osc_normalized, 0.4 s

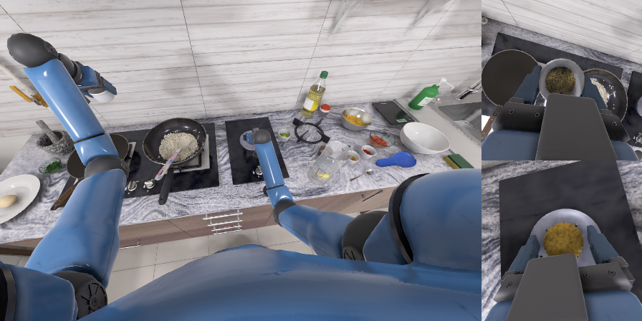R 701 -186 37, 71 -2 -71, -3 -100 0, 86. L 734 406 358, 58 4 -81, 7 -100 0, 69. Base. Head -10 56. Camera 101 -12 713, 55 -10 -83, -17 -98 0

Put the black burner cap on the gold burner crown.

[-0.070, -0.003, 0.131, 0.005, 0.030, 0.007, -0.84, 0.000, 0.000, 0.000, 0.000, 0.000, 0.000, -0.26, 0.000, 0.000, 0.000, 0.000, 0.000]
